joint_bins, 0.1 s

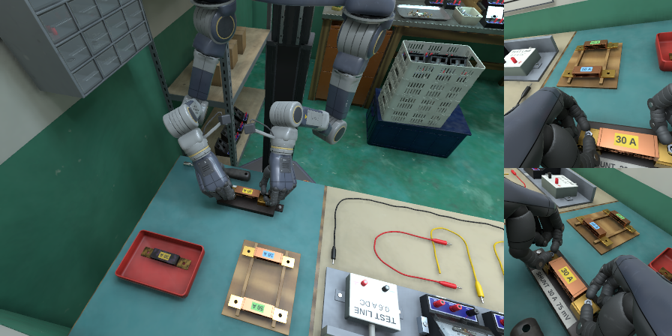R joints 35 27 -48 102 46 -83 1, 460 -60 38, -19 32 -93, 85 52 0, 0, tips 17 35 107, 18 58 108, 6 43 74, -10 40 65, -22 39 59. L joints -24 12 -10 112 -23 -89 66, 462 37 39, 20 -32 -93, -85 -52 0, 0, tips 17 -36 106, 19 -57 108, 6 -43 74, -10 -40 66, -22 -39 59. Torso joints 521. Base. Camera 847 106 633, -62 -17 -77, -25 97 0

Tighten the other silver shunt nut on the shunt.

128 128 128 128 128 128 129 0 128 126 128 129 126 128 128 128 128 128 128 128 128 128 128 128 128 128 128 128 129 127 0 128 129 128 128 128 128 128 128 128 128 128 128 128 128 128 128 128 128 128
